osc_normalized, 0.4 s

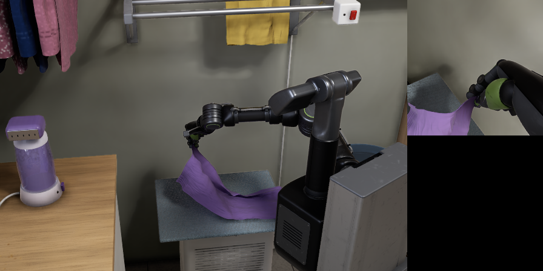R 633 -45 259, 11 -3 -99, 97 -23 12, 0, tips 4 49 109, 24 48 108, 9 57 117, -12 48 55, -26 46 51. Camera -578 814 1149, 70 -52 -50, -60 -80 -1

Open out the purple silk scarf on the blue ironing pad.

[0.073, 0.051, -0.104, -0.013, -0.029, 0.057, 1.00, 0.000, 0.000, 0.000, 0.000, 0.000, 0.000, 0.000, 0.000, 0.000, 0.000, 0.000, 0.000, 0.000, 0.000, 0.000]
